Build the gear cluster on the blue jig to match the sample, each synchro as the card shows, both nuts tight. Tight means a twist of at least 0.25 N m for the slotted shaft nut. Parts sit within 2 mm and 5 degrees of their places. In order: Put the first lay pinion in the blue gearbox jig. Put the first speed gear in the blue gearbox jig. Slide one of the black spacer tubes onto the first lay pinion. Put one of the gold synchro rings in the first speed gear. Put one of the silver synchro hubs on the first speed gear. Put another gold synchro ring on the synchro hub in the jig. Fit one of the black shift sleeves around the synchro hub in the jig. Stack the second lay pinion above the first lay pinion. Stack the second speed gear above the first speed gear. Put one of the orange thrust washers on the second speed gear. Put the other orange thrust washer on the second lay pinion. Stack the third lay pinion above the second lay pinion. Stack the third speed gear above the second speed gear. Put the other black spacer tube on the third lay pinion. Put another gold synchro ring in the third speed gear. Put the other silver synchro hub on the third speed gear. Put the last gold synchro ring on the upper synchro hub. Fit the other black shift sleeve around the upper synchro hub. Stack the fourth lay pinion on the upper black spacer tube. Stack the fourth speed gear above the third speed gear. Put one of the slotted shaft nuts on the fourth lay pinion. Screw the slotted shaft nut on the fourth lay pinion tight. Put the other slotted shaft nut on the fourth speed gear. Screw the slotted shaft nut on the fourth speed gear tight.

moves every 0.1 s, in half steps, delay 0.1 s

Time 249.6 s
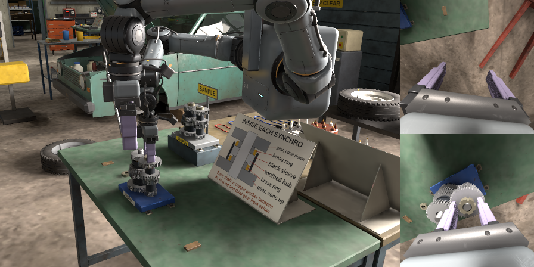C520 R455640564500600500534500406047e460544631 L461574438500600500522500402094e535497428

R500500500500396500500
R501500502500396500500
R500500500500396500500e500482496
R500500500502396499500
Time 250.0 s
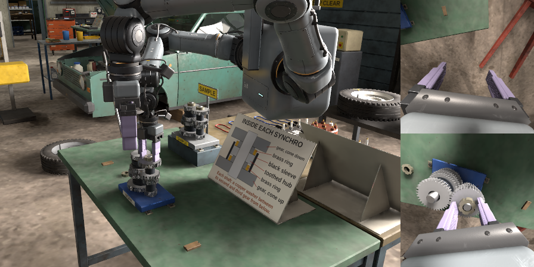C520 R455640564500600499590500456047e460541631 L461574438500600500522500402094e535497428

R500500500500396500500
R500500500500396500500e500480496
R501500502500396500500
R500500500500396500500
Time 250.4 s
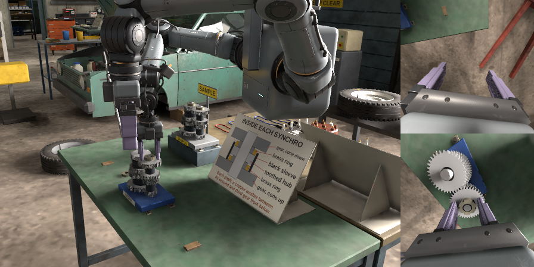C520 R455640564500600500594500534047e460537629 L461574438500600500522500402094e535497428

R500500500500394500500e501480491
R500500500500394500500
R500500500500396500500e501478487
R500500500500396500500
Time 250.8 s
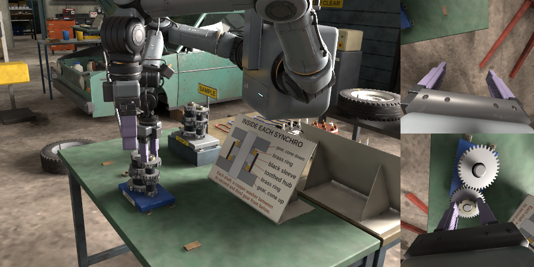C520 R455640564500600500541500591047e460533627 L461574438500600500522500402094e535497428

R500498500500396500500
R500500500500396500500e502478489
R499500498500396500500e500490496
R500500500500396500500
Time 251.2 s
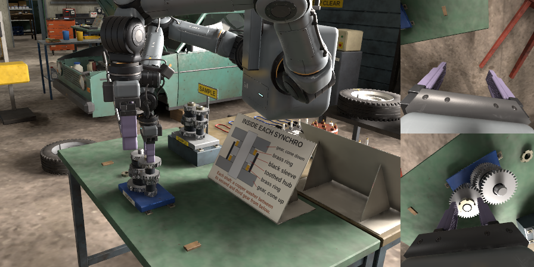C520 R455640564500600500464500593047e460528624 L461574438500600500522500402094e535497428

R501500502500396500500
R500498500500396500500e501500502
R500500500500396500500e499508509
R500500500500396500500
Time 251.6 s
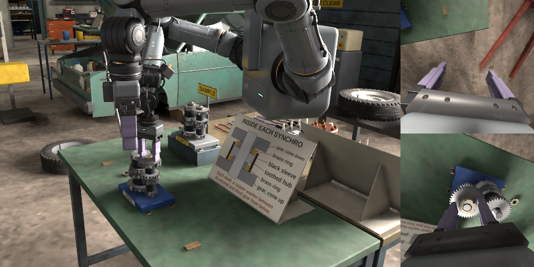C520 R455640564500600500408500540047e460528624 L461574438500600500522500402094e535497428

R499500498500394500500e499504503
R500500500500394500500
R501500502500396500500
R500500500500396500500e500502500
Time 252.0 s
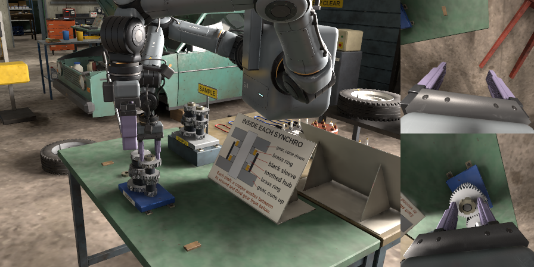C520 R456640564500600500408500462047e460528624 L461574438500600500522500402094e535497428

R500500500500396500500
R500500500500396500500
R497500499500396500500
R500500500502404499500
